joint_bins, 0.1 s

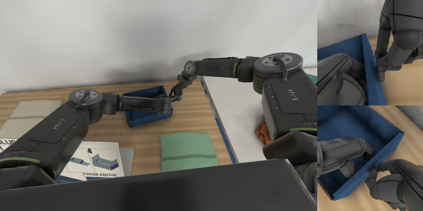R joints 84 33 -117 72 121 -56 8, 498 -145 89, -69 10 -72, 67 46 -58, 0, tips 28 66 79, 23 90 103, 5 34 54, -9 31 50, -18 32 46. L joints 66 4 -109 79 25 -67 133, 522 -93 36, 12 -35 -93, -92 -40 3, 26, tips 7 -25 103, 16 -63 105, 3 -63 105, -10 -64 102, -23 -66 92. Torso joints 773. Base. Head -6 57. Camera 123 -8 649, 53 -5 -84, -10 -99 0

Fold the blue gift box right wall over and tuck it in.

127 127 128 126 128 128 127 0 128 128 128 128 129 128 128 128 128 128 128 128 128 128 128 127 128 128 126 127 129 128 106 128 128 128 128 128 128 128 128 128 128 128 128 128 128 128 128 128 128 128 128 128
